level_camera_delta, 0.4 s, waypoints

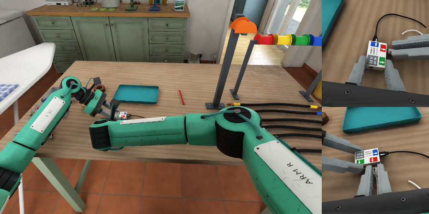R -163 515 512, 4 55 84, 100 -1 -5, 9. L -198 519 554, 75 67 -3, -4 0 -100, 35. Camera 539, 0 65 76, 100 0 0

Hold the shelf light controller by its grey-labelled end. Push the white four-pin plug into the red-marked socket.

R500500509500500500491 L500500499500501500490
